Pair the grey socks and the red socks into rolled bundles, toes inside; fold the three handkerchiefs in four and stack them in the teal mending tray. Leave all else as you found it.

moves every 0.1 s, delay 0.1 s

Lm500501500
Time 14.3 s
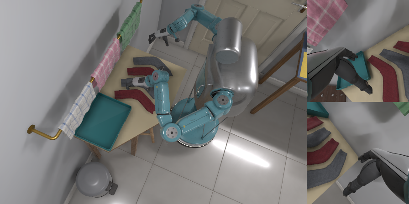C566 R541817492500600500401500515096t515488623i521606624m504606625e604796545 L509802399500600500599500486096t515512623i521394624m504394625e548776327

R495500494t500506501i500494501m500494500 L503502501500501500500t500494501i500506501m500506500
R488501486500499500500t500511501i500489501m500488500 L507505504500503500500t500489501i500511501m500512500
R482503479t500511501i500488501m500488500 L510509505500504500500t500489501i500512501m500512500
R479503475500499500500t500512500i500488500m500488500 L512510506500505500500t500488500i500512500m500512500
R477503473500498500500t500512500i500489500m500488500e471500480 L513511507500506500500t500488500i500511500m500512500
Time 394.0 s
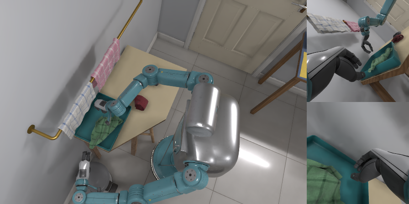C566 R454831375493600505418491557018t515530625i521563626m504563625e526789414 L442832305497571570505570429022t515472624i521435625m504434625e510805252

R502500497500498500500 L507500497501498500500 B503510489
R502500498500497500500 L508501497500498500500 B504511488
R502500498500497500500 L509500496500497500500 B504511487
R502500497500497500500 L509500497500497500500 B504512487
R502500497500497500500 L510500497500497500500 B504513486
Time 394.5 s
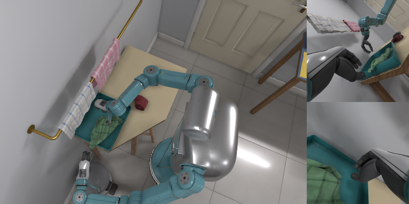C566 R454831375493600506418491557018t515530625i521563626m504563625e527790413 L442832305497571570505570429022t515472624i521434625m504434625e510811245

R502500497500497500500 L510500496500497500500 B505513485
R502500497500497499500 L510501496500497500500 B505513484
R502500498500497499500 L510500496500497500500 B505514484
R503500497500497500500 L512500496501497500500 B505515484
R503500496500497500500 L512500495501496500500 B506515483
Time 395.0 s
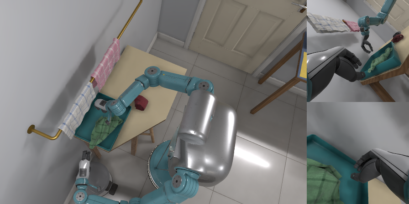C566 R454831375493600506418491557018t515530625i521563626m504563625e529790412 L442832306497571570504570429022t515472624i521434625m504434625e509816237

R503501497500496500500 L512500496500496500500 B506515483
R502500498500496500500 L511500496500497500500 B506515483
R503500497500496500500 L512500495500497500500 B505516482
R503500496500496500500 L512500495500497500500 B505516482
R503500496500496500500 L512500495500496500500 B506516482
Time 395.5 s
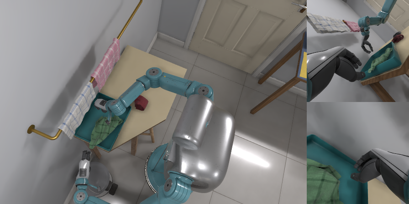C566 R454831376493600506418491557018t515530625i521563626m504563625e531790410 L442832306497571570504570429022t515472624i521434625m504434625e507820229

R503500497500497500500 L512500496500496500500 B506516482
R502501497500497500500 L512501496500496500500 B506516482
R503500496500496500500 L512500495500497500500 B506516482
R503500497500496500500 L512500495501497500500 B506516482
R503501497500497500500 L511500496501497500500 B506516482
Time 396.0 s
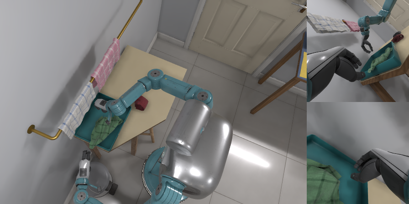C566 R455831376493600506418491557018t515530625i521563626m504563625e533791408 L442832306497571570504570429022t515472624i521435625m504434625e503821220

R503500496500497500500 L512500496500497500500 B505515482
R502500497500496500500e501496503 L512500495500496500500 B505515483
R502500497500496500500 L512500496500496500500 B505515484
R502500497500497500500 L510500496500497500500 B505514484
R502500497500497500500 L510500496500497499500 B505514484
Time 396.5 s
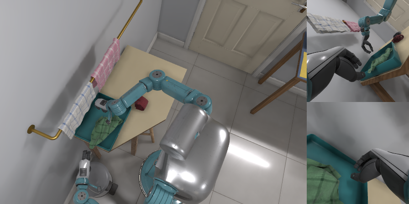C566 R455831376493600506419491557018t515530625i521563626m504563625e535790406 L442832306497571570504571429022t515472624i521435625m504434625e498822213

R503500498500497500500 L511500496500497500500 B505514485
R503500497500497500500 L510500496500497500500 B505513486
R502500497500497500500 L509500496500498500500 B505512486
R502500498499497500500 L508500497500498500500 B504511487
R502500498 L508500497500497500500 B504511488
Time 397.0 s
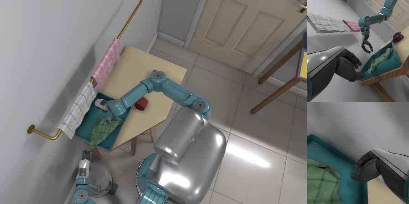C566 R455831376493600506419490557018t515530625i521563626m504563625e536790405 L442832307498571570504570429022t515472624i521434625m504434625e493822208

R502500498500498500500 L508500497 B504510488
R501500498500498499500 L507500498500498500500 B503509489
R501500499500498499500 L506500498500498500500 B503509490
R502499498500498500500 L507500498500498500500e506497493 B503508491
L505500497e504497494 B502507492
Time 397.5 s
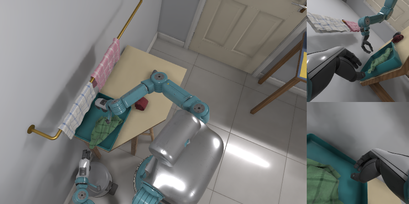C566 R455831377493600505419492558018t515530625i521563626m504563625e538790403 L442832307498571570504570429022t515472624i521434625m504434625e489821204

R501501499500498500500 L505500499500499500500e504498495 B502506494
L504500499 B502505495
R501500499 L503500499500499500500 B501504495
L502500499 B501503496
L502500499 B501502497
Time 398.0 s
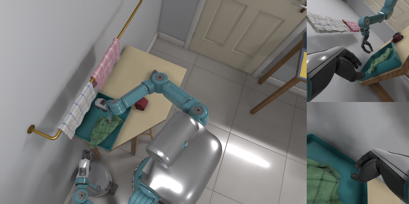C566 R455831376493600505419491558018t515530625i521563626m504563625e539790402 L442832307498571570504570429022t515472624i521434625m504434625e486820201

R500500500500499500500
L500500500
hold
hold
hold
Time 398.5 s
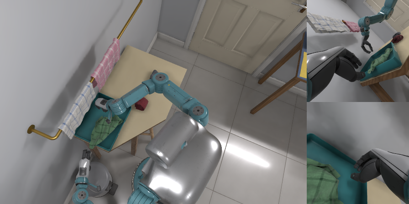C566 R455831377493600505419491557018t515530625i521563626m504563625e539790402 L442832307498571570503570429022t515472624i521434625m504434625e486820201

R499501499 L499503500501501500500t500502500i500498500m500498500
R497502497 L498505501502502500500
R496503495499500499500 L497507501503503500500t500502500
R496503495 L497507502504504499500
R496504496 L497508502504504499500
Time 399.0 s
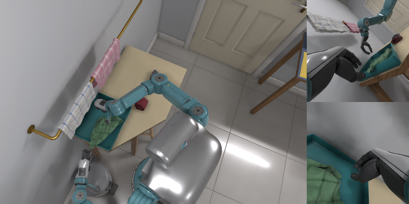C566 R454832375494600505419492558018t515530625i521563626m504563625e538790401 L441835308500569573501573431026t515474624i521433625m504432625e487822204

R496505495500500499500 L498508503504504500500
R495506495499500499500 L498509504505504500500
R495507495499500499500 L498509504505505500500
R496508496 L498508505505505500500
R496508495499499499500 L498507506505505499500
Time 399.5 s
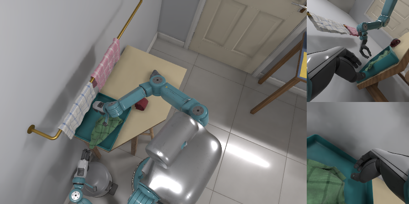C566 R452835373496600504419494558018t515530625i521563626m504563625e535792399 L441839310507562578496578438026t515474624i521433625m504432625e487828211

R497509496 L499507506505505499500
R497510497499500499500 L499507507505506500500
R497511496 L500506508505505500500
R497511497499500499500 L500505508505505499500
R498511497 L501505508505505499500
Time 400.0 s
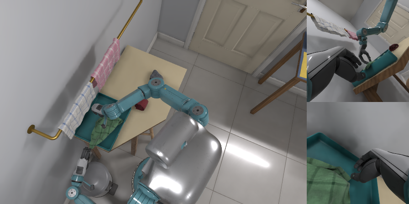C566 R450840371497600502418496557018t515530625i521563626m504563625e534794396 L441842313515554583492584446026t515474624i521433625m504432625e485831220

R498511498499500499500 L501504509505505500500
R499512498 L501503509505505500500
R499512499499500499500 L501502509504504500500
R499511500 L502501509504504499500
R499510500500500499500 L502501508504504499500
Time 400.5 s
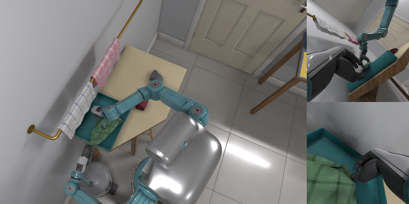C566 R449846370499600500418499557018t515530625i521563626m504563625e533797394 L442843318523547585488589455026t515474624i521433625m504432625e482833228

R500509500500500499500 L502501507503503500500
R500508499 L501500506502503500500
Re500498501 L501500504
R500502500
hold
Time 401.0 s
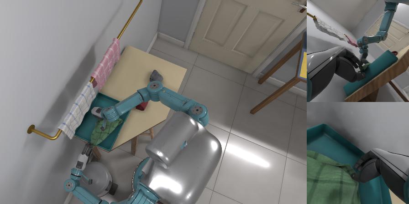C566 R449850370500600500418500557018t515531625i521563626m504563625e533798393 L443843321528543586487590459026t515474624i521433625m504432625e480833233

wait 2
R501500500t500504500i500496500m500497500 Lt500497500i500502500m500503500
R502500499t500506500i500494500m500495500 Lt500494500i500504500m500505500
R502500499t500506500i500494500m500495500
R503500499t500506500i500494500m500495500 L500500500501500500500t500495500i500504500m500505500
R503500498t500506500i500494500m500495500 Lt500496500i500504500m500505500
